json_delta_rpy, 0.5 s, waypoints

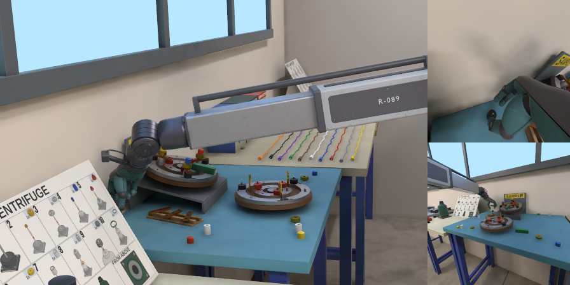R 888 117 903, 17 14 -98, 64 -77 0, 32, tips 15 24 122, 24 71 123, 6 71 123, -8 32 79, -18 32 70. Base. Camera 244 1431 1369, 27 -94 -21, -96 -27 -4

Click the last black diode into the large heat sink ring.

{"arm": {"position": {"x": -0.3, "y": -1.9, "z": -30.7}, "rotation": {"roll": 0.3, "pitch": -0.5, "yaw": 0.1}, "thumb": {"thumb_x": 0.1, "thumb_y": 0.1, "thumb_z": 0.0}, "index": {"index_x": 0.7, "index_y": -0.2, "index_z": 0.3}, "middle": {"middle_x": -0.1, "middle_y": -0.2, "middle_z": -0.1}, "ring": {"ring_x": -0.4, "ring_y": -0.5, "ring_z": -1.2}, "little": {"little_x": 0.9, "little_y": -0.2, "little_z": 0.8}}}
